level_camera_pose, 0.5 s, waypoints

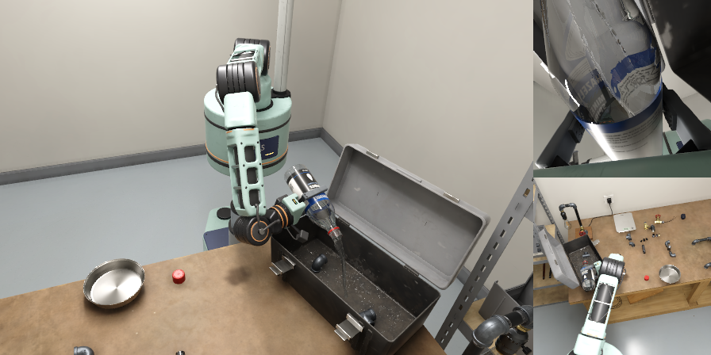R 181 652 829, 80 -1 60, -16 96 23, 70. Camera 843, 3 58 81, 100 -5 0
R545663457580499560484596523070

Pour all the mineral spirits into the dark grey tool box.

R548660454580498560467582546067
